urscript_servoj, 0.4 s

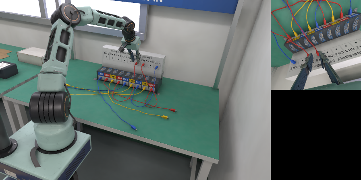R joints -26 46 -52 76 49 47 -26, 745 -53 194, 50 -5 -86, 11 99 1, 26. Torso joints 291. Base. Camera -407 -434 674, 82 26 -50, 34 -94 6
servoj([-0.4560, 0.7984, -0.9038, 1.3299, 0.8632, 0.8187, -0.4614])
rq_move(207)
set_torso([0.291])
set_base([0.000, 0.000, 0.0000])

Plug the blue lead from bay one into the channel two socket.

servoj([-0.6924, 0.7517, -1.1180, 1.5742, 0.7932, 0.7500, -0.1746])
